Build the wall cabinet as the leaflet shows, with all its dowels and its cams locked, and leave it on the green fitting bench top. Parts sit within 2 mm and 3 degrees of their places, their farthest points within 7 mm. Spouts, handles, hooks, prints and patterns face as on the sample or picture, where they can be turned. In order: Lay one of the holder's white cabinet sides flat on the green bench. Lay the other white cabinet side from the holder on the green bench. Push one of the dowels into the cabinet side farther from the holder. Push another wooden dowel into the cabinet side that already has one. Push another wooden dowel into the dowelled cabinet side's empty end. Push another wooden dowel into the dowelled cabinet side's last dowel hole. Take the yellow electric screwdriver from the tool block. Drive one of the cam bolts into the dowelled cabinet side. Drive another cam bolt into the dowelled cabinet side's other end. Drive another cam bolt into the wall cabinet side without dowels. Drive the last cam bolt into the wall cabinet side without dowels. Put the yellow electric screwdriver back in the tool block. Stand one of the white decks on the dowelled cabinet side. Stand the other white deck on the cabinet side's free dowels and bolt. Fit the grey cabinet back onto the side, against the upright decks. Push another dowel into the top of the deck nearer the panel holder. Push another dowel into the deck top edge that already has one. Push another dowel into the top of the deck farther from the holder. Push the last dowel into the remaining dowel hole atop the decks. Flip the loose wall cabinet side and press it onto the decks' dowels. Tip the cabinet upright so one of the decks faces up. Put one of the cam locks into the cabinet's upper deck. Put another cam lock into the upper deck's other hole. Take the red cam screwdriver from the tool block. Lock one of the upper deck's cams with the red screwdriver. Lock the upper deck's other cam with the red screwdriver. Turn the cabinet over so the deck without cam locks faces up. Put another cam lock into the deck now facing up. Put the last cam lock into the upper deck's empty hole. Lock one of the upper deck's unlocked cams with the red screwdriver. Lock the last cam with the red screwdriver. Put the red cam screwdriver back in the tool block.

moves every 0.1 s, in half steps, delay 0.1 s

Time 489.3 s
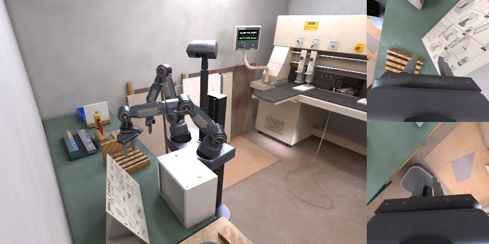C525 R431715659499600500507500600024e466586655 L423666511501600500447500415054e499604531

B486458468
B489466474
B493478484
B497488492
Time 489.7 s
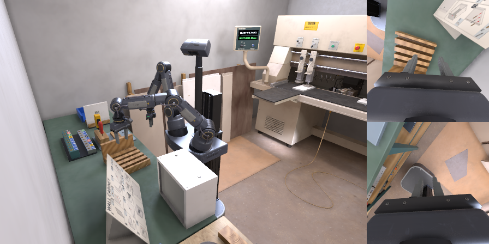C525 R430715687499600500517500599024e465586679 L407667540501600500439500421054e485604553

B501491494
B503483489
B505471480
R496506512499500498500 B507459473
